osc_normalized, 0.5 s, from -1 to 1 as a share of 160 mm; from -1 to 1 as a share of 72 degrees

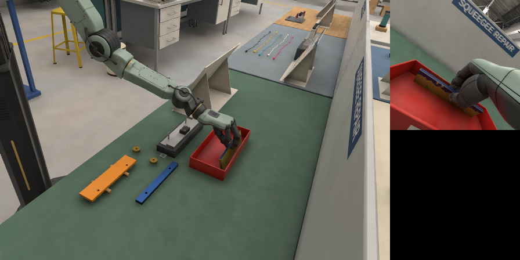R 654 -478 55, 30 -37 -88, 55 -69 47, 5, tips 20 45 148, 30 69 150, 8 69 150, -14 52 67. Base. Camera 118 -1179 712, 38 72 -57, 91 -41 10

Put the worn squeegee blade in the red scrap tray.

[-0.054, 0.060, -0.053, -0.044, -0.030, -0.006, 1.00, 0.000, 0.000, 0.000, 0.000, 0.000, 0.000, 0.000, 0.000, 0.000, 0.000, 0.000, 0.000, 0.000, 0.000, 0.000]
